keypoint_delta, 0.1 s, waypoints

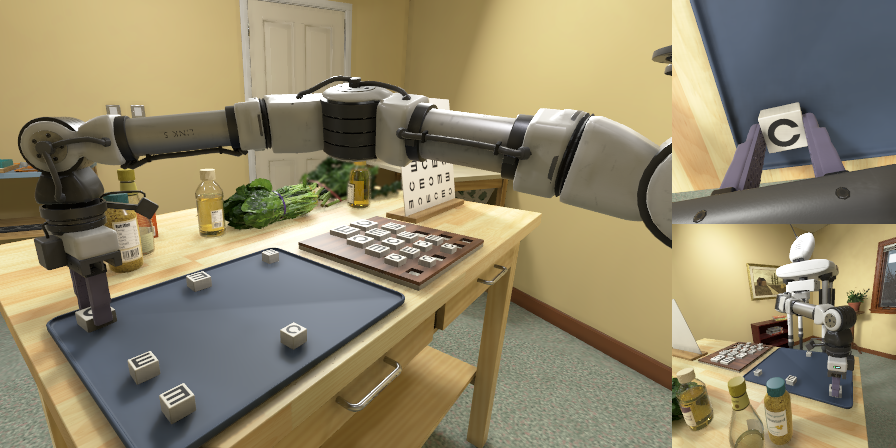R -331 262 450, 0 100 0, 81 0 -59, 36. Base. Camera 288, 0 29 96, 100 -1 0

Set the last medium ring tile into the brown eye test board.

R501492500507500495491500506 B500500500
